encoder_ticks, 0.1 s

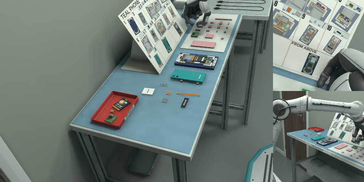R joints 34 16 78 7 65 -46, 659 -269 46, 3 16 -99, 98 -20 -1, 3, tips 24 49 154, 26 85 157, 9 62 105, -14 57 94, -30 56 85. Torso joints 281. Base. Camera 300 976 710, 41 -66 -63, -90 -41 -15
2433,2233,2940,2132,2791,1526,3,24,49,154,26,85,157,9,62,105,-14,57,94,-30,56,85,281,0,0,2048

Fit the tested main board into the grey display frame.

2455,2273,2909,2170,2821,1431,3,24,49,154,25,85,156,9,62,106,-14,57,94,-30,55,84,281,0,0,2048
